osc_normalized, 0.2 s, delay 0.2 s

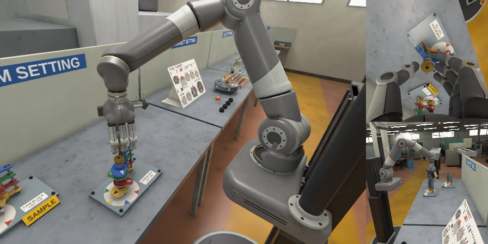R 532 233 1037, 0 0 -100, -87 49 0, 38, tips 0 -31 176, 30 29 178, 0 30 178, -30 29 178. Base. Camera 37 608 1482, 47 -73 -50, -81 -58 9

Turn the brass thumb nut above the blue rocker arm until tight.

[0.000, 0.000, 0.000, 0.000, 0.002, 0.552, 0.63, 0.000, 0.000, 0.000, 0.000, 0.000, 0.000, 0.000, 0.000, 0.000, 0.000, 0.000, 0.000, 0.000, 0.000, 0.000]
